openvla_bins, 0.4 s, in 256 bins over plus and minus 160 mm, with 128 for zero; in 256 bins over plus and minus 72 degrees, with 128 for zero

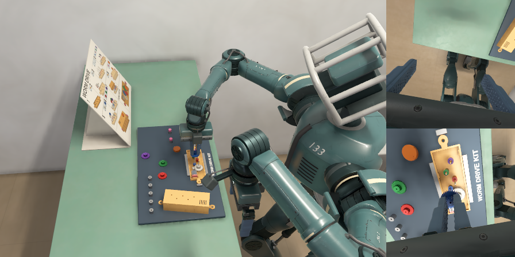R 7 83 1351, -3 75 66, 99 -6 11, 11. L 109 192 876, -2 75 66, -11 -66 74, 110. Base. Camera 1047, 2 -75 -66

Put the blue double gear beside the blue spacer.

128 132 131 128 128 128 1 128 128 128 128 128 128 255 128 128 128
